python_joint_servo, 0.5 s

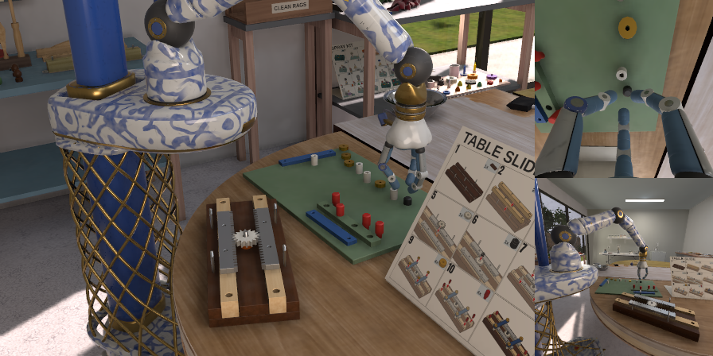R joints -3 57 -3 79 3 45 -24, 612 15 822, -1 0 -100, 92 40 -1, 24, tips 0 -20 147, 17 10 147, -17 10 147. Torso joints 569. Base. Camera 937 -1207 1426, -43 80 -42, 89 45 -4
arm.servo_j([-0.053, 1.000, -0.045, 1.371, 0.054, 0.781, -0.419])
arm.gripper.move(0.024)
arm.move_thumb(0.000, -0.020, 0.147)
arm.move_index(0.017, 0.010, 0.147)
arm.move_middle(-0.017, 0.010, 0.147)
torso.move(0.569)
base.move(0.000, 0.000, 0.000)

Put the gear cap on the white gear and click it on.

arm.servo_j([-0.058, 1.030, -0.041, 1.349, 0.055, 0.769, -0.413])
arm.move_middle(-0.018, 0.010, 0.147)
